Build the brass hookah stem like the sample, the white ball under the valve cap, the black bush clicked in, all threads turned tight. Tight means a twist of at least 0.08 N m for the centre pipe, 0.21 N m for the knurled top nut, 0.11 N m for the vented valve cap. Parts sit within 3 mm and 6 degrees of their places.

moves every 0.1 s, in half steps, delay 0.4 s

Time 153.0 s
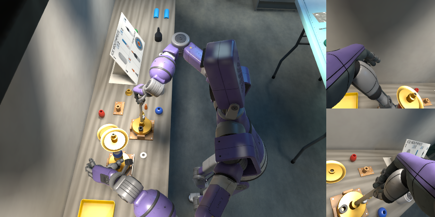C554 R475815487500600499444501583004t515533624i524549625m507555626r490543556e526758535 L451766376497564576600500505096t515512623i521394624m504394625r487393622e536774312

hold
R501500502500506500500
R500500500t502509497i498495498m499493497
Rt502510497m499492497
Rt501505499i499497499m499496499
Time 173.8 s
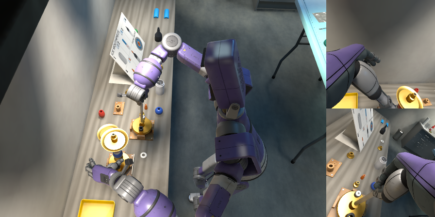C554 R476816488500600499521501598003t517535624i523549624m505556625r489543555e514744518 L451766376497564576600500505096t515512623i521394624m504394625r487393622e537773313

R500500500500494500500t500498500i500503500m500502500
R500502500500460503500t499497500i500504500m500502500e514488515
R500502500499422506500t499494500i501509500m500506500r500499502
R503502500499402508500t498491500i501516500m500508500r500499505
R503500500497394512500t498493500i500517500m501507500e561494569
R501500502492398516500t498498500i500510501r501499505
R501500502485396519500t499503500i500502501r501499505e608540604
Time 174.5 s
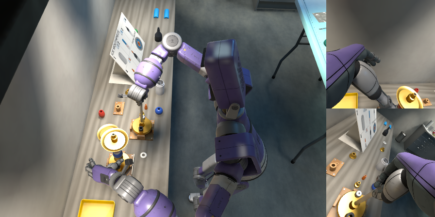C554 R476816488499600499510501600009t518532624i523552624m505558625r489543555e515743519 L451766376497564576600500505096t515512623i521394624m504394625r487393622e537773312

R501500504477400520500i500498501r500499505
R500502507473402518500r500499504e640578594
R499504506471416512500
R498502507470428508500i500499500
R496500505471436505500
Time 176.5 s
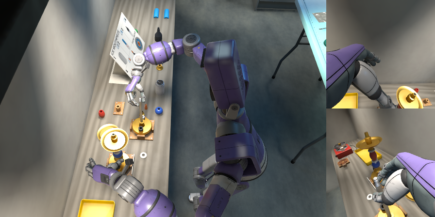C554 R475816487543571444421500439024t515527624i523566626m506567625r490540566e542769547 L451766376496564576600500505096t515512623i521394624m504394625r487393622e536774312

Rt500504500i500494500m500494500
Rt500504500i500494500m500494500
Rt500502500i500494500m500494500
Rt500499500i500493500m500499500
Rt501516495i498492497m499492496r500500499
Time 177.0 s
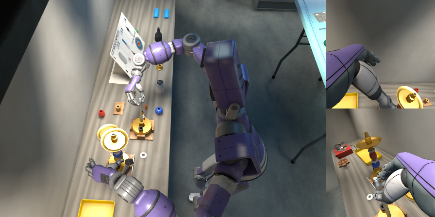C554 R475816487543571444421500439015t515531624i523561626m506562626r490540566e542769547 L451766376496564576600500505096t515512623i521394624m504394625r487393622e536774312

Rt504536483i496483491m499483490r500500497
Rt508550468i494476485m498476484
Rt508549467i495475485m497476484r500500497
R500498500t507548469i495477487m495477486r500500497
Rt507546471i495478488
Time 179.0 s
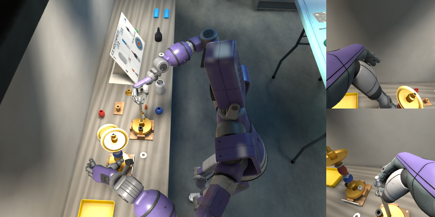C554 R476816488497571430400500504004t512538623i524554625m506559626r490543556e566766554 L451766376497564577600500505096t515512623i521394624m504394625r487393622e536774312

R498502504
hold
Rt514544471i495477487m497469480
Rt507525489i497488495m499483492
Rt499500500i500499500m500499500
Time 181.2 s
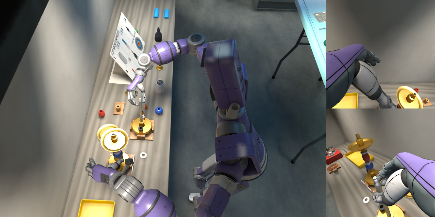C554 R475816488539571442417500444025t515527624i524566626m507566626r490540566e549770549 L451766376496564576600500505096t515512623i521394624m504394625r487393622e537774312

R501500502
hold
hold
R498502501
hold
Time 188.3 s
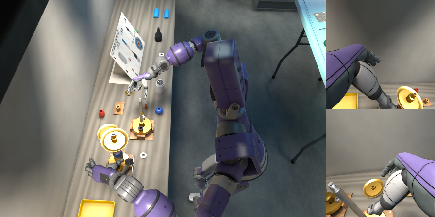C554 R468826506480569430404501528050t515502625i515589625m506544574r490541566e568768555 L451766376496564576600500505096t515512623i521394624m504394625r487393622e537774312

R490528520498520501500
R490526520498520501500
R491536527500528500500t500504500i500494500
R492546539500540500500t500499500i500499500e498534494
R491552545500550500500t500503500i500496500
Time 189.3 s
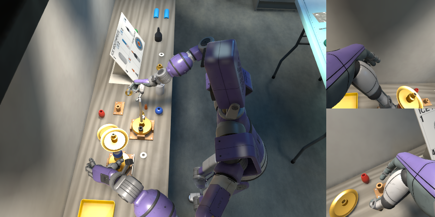C554 R461845521450567445427501568034t515512625i515579625m506544574r490541566e566780553 L451766376497564576600500505096t515512623i521394624m504394625r487393622e537774312

R504554560502574486500
R505548559503572488500
R508546557501570489500
R508538547500558493500
R507526535499544496500
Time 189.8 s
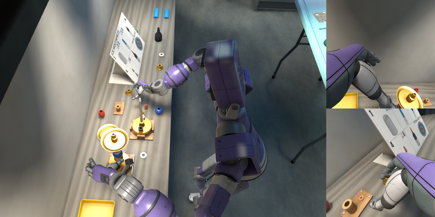C554 R460861538432572485480502598036t515512625i515581625m506544574r490541566e559794547 L451766376496564576600500505096t515512623i521394624m504394625r487393622e537774312

R506516521500526497500e484524477
R502506509499510498500e496514488
hold
R498498501500500500500
Rt500502500i500498500
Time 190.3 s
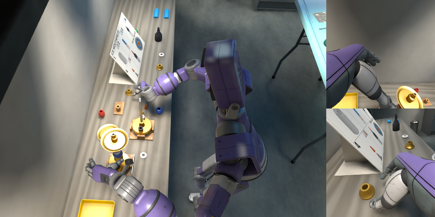C554 R462871553439576521533501594036t515512625i515581625m506544574r490541566e549806536 L451766376496564576600500505096t515512623i521394624m504394625r487393622e537773312

R485508504502500499500t500505500i500495500
R469516512503500500500
R460522513503500500500t500504500i500495500
R464520515t500504500i500495500
R467518513t500504500i500494500
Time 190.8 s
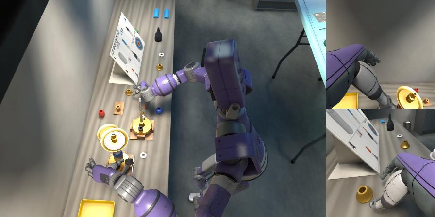C554 R462872554440577523538501593035t515512625i515581625m506544574r490541566e548807535 L451766376496564576600500505096t515512623i521394624m504394625r487393622e537774312

R470516513t500505500i500494500
R479512509t500505500i500494500
Rt500505500i500494500
Rt500506500i500494500
Rt500506500i500494500
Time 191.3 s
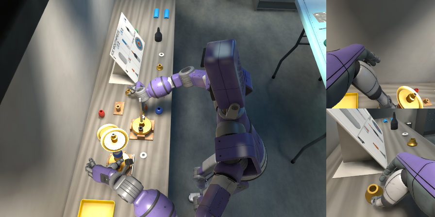C554 R454877557441577524538500593025t515519625i515573626m506543574r490541566e540810528 L451766376496564576600500505096t515512623i521394624m504394625r487393622e537774312

Rt500501500i500496500
Rt500506498i501494498
Rt500511497i501490497m500500497r500500498
Rt501516496i502487496r500500497
Rm500500497
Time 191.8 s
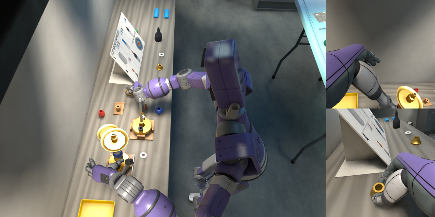C554 R451878558440576524538500593015t515525625i515566626m506543574r490541566e538811525 L451766376496564576600500505096t515512623i521394624m504394625r487393622e537773312

Rt501515496i502486496m500500497r500500497
Rm500500497r500500497
Rt501515496m500500497
R500498500i502485495m500500497r500500497
R500480500m500500497
R500458497500496500500m500500497r500501497
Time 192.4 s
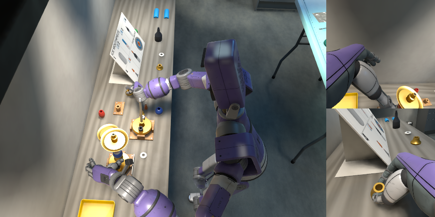C554 R451878558440577524538500593013t515526624i515565625m506544570r490541562e538811525 L451766376496564576600500505096t515512623i521394624m504394625r487393622e537774312

R503440485500480500500
R512438470500460500500t501516496i502486496m500501497r500501498e557456570
R517432457500442500500
R520428447499432498500
R520420441499424498500r500501499
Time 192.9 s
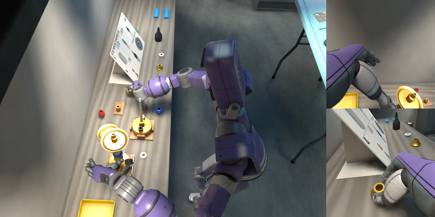C554 R451874558440577524537500593013t515526624i515564625m506544566r490541558e539810527 L451766376497564576600500505096t515512623i521394624m504394625r487393622e537774312

R521420439500422500500
R521420439500422500500
R518422438499422498500
R515420441499422498500
R513424442497426500500
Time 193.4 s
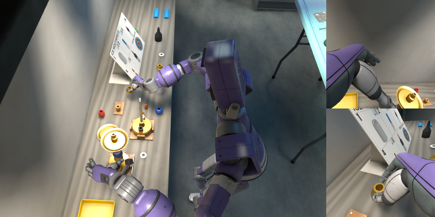C554 R455857546437577493489499599014t515526624i515564625m506545563r490542556e555795545 L451766376497564577600500505096t515512623i521394624m504394625r487393622e537774312

R513428447498432501500
R510438454498442501500
R508444458498448501500
R507444460498448501500
R507444457498446501500
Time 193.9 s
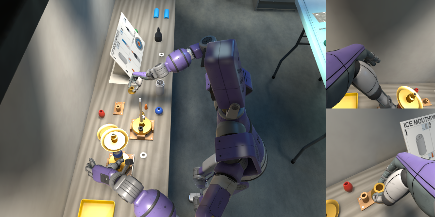C554 R460837529455578456430500571014t515526624i515565625m506545563r490543556e567776554 L451766376497564577600500505096t515512623i521394624m504394625r487393622e537774312

R506438452498444501500
R509432443499436498500
R510424437499428498500
R512420433498424501500e432518484
R511428439498430501500e427512481
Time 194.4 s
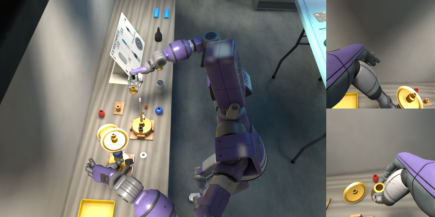C554 R464823518481577440405500531014t515526624i515565625m506545563r490543556e569770554 L451766376497564576600500505096t515512623i521394624m504394625r487393622e537773312

R511438449500442500500
R508458464500458500500
R504474479500476500500
hold
hold
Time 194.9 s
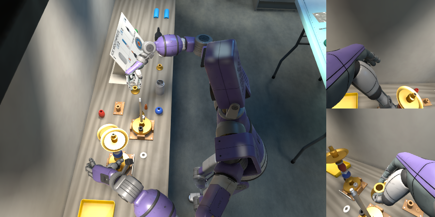C554 R468804502518577439404500472013t515526624i515565625m506545563r490543556e555774551 L451766376496564576600500505096t515512623i521394624m504394625r487393622e537774312

Rt502515496
R502500499
R510502480
R519504460497502500500
R523506452
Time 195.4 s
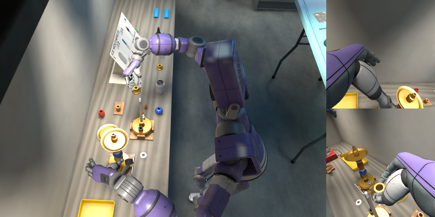C554 R470798497530577444412500453013t515526624i515565625m506545563r490543556e548775549 L451766376496564576600500505096t515512623i521394624m504394625r487393622e536774312

R523508457498500501500
R515518471498500501500
R507526487
R502530499
R498530501
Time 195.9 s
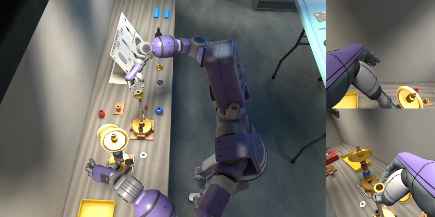C554 R474799490530577443411500454013t515526624i515565625m506545563r490543556e550775550 L451766376496564576600500505096t515512623i521394624m504394625r487393622e536774312

R500538500
R500544500
R500562500
R500578500
R500588500
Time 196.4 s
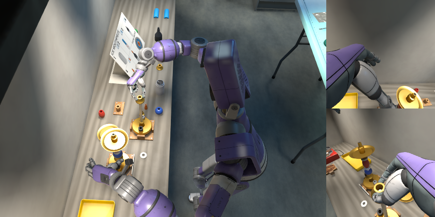C554 R475806487529576442411499454013t515526624i515565625m506545563r490543556e552777550 L451766376496564576600500505096t515512623i521394624m504394625r487393622e536774312

R499588498e497524492
R500588500
R500588500
R500590500
R500586500
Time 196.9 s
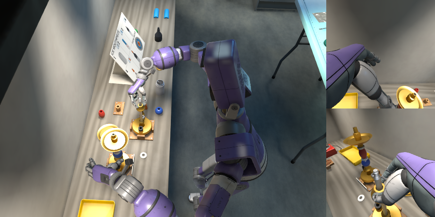C554 R475824487529576442411499454013t515526624i515564625m506545563r490543556e552782549 L451766376496564576600500505096t515512623i521394624m504394625r487393622e536774312

R500582503t499508498
R500572503t497508498i501493498
R498546504
Rt497510497
R502522506t498511497i500495499
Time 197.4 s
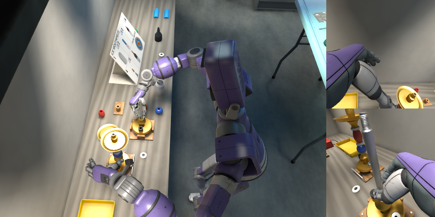C554 R476847487530576442411499454001t518534623i516556623m506545563r490543556e551791545 L451766376496564576600500505096t515512623i521394624m504394625r487393622e537774312

hold
Rt498509497i500497499
R504512505t499504499i500499500
R501502502502500499500t499500500i500501500
R500498500500500500500t500499500i500502501
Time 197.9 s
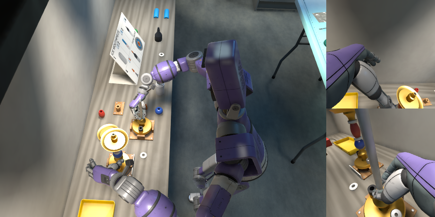C554 R475852486528576441411498454002t519532624i517552622m506545563r490543556e550795543 L452766376496564577600500505096t515512623i521394624m504394625r487393622e537774312

R500494500498500501500t500498500i500503501
R500492500t500498500i500504501
Rt499495500i499507501m500500501r500500501
R498494501t498489500i498515502m500499505r500499505
R498494504t497484500i498521502m500499504r500497506
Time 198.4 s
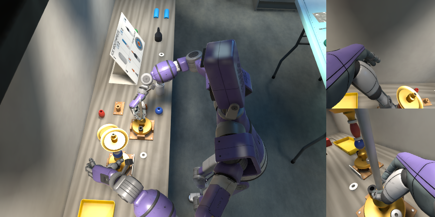C554 R475852486528576441411498454004t519530624i518553622m506545563r490543556e550795543 L451766376497564576600500505096t515512623i521394624m504394625r487393622e536774312

R489490521t498482500i499524501m500499507r500497507e493490500
R482486539500502500500t498481501i499523501m500500506r500499505
R486490551500514500500t499485500i500517500m500500506r500500504
R499504551499530498500m500500504
R523522546499550498500i500504500
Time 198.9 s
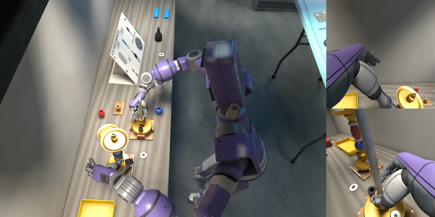C554 R474850487528576441411497454026t517518624i516572625m506544567r490541561e550794544 L451766376496564576600500505096t515512623i521394624m504394625r487393622e536774312

R542534538499564498500r500500501
R557540534496570498500
R559540538493570500500
R550532535491556502500
R538526526493540500500
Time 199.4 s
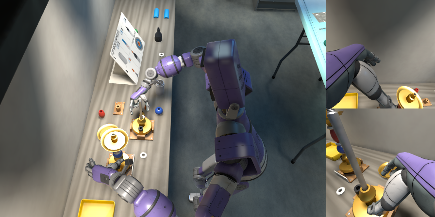C554 R474851498513575435402498478054t515500624i515594625m506543574r490540565e556790547 L451766376497564577600500505096t515512623i521394624m504394625r487393622e537774312

R529520521494530499500
R527518519494528499500
R529516521494528502500
R537520525491534505500
R548522533488546507500
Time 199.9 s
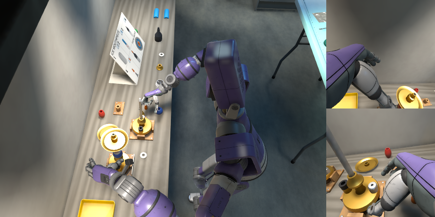C554 R485859506480571433404498526054t515500624i515594626m506543574r490540566e575784553 L451766376496564577600500505096t515512623i521394624m504394625r487393622e537774312

R559524540486554508500e612560449
R569526543484562512500
R571530539482564516500
R570534532485564519500
R564536521487560520500
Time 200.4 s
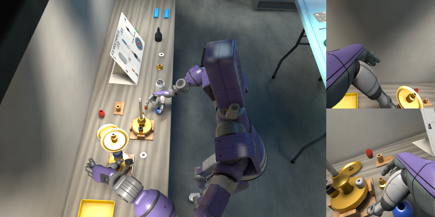C554 R493863513457565437417499556054t515500624i515594626m506543574r490540566e592792548 L451766376497564577600500505096t515512623i521394624m504394625r487393622e537774312

R553534510491550515500e559574334
R540528502493538510500e528552362
R523516500496520505500e511528416
Re504512462
Re498504494
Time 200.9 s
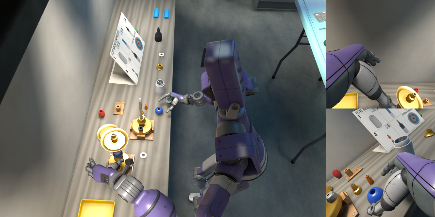C554 R509870523421549464458500591054t515500624i515594626m506543574r490540566e623815516 L451766376496564577600500505096t515512623i521394624m504394625r487393622e537774312

Re498502501
Re500500503
Re498500501
Re498500501
Re498500501
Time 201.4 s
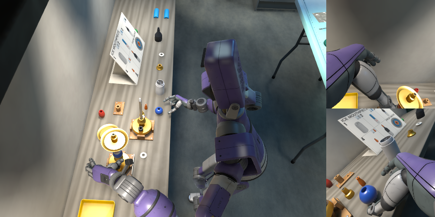C554 R513873524415546473470500595054t515500624i515594626m506543574r490540566e627822497 L451766376497564576600500505096t515512623i521394624m504394625r487393622e537774312

Re498500501
Re500500500
Re499502498
R489504499t500506500i500496500 L500500500
R470512493501500502500
